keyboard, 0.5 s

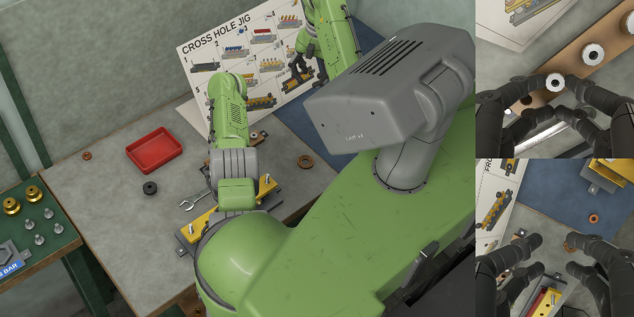R 194 986 1022, 0 100 0, 91 0 -41, 24, tips 18 -20 146, 18 20 147, -18 20 146, -18 -20 147. L -16 1182 919, 0 100 0, 100 0 -3, 17, tips 19 16 146, 18 -16 146, -18 -7 142, -18 7 143. Base. Camera 1210, 1 79 61, 100 -1 0

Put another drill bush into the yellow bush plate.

R> x1 L> r25 s2 q1 x15 thumb 0 -1 -1
